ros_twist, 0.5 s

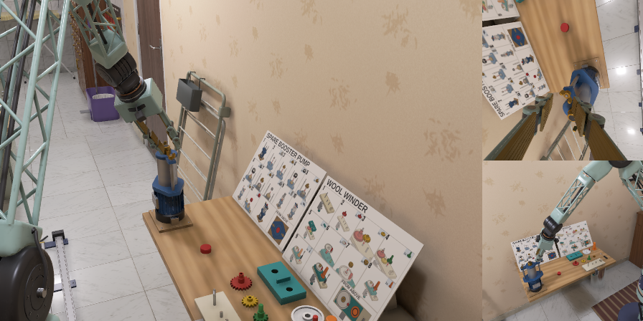R 900 146 323, 50 -17 -85, -24 92 -32, 45. Base. Camera -425 -557 913, 87 29 -40, 32 -95 0

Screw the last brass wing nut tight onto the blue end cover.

twist: {linear: {x: 0.007, y: -0.002, z: -0.006}, angular: {x: -0.13, y: 0.34, z: 0.44}}
gripper: {position: 0.045}
cmd_vel: {linear: {x: 0.000, y: 0.000}, angular: {z: 0.000}}
